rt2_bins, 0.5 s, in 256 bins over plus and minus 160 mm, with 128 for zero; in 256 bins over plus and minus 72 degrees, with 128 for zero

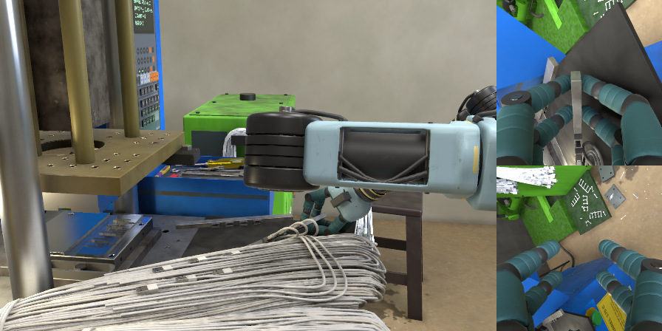R 477 -147 72, 66 12 -74, -73 -13 -67, 38, tips 19 -27 132, 19 27 131, -19 27 131, -19 -27 131. L 488 146 23, 73 14 -67, -67 -5 -74, 2, tips 19 6 129, 19 -13 131, -19 -11 131, -19 7 131. Camera -119 763 376, 77 -58 -27, -60 -80 0

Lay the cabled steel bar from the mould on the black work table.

0 128 128 128 128 128 128 168 128 128 128 128 128 128 128 128 128 128 128 128 129 128 127 127 128 128 255 128 128 128 128 128 128 128 128 128 128 128 128
